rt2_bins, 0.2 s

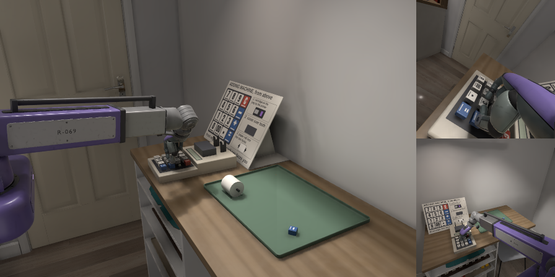R 596 254 49, -12 2 -99, 7 100 1, 1, tips 18 32 105, 19 62 105, 7 33 70, -8 29 65, -17 31 57. Base. Camera 235 -856 558, 40 85 -34, 90 -44 -4

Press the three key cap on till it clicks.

0 128 126 131 125 129 129 232 127 124 128 127 133 128 128 129 135 128 128 131 128 128 131 128 128 128
